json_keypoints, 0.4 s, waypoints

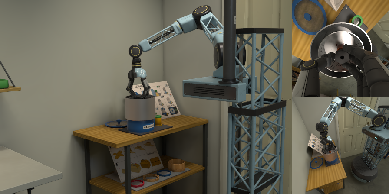R 707 -19 223, -5 -5 -100, -84 -54 7, 39, tips 0 -27 175, 30 15 176, 0 35 179, -30 16 175. Camera -914 1640 569, 68 -72 -15, -73 -68 -2
{"arm": {"points": [712.6, -13.4, 343.0, 731.5, -3.0, 221.3, 682.0, -35.1, 225.3], "thumb": [0.0, -27.1, 175.3], "index": [30.3, 15.1, 175.5], "middle": [0.0, 35.3, 179.4], "ring": [-30.3, 16.3, 175.2]}}

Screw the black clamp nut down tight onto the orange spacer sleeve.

{"arm": {"points": [713.5, -12.7, 339.3, 726.3, -6.4, 218.1, 689.0, -30.5, 221.0], "thumb": [0.0, -14.0, 171.2], "index": [30.3, 15.2, 175.3], "middle": [0.0, 12.5, 173.3], "ring": [-30.3, 15.0, 174.8]}}
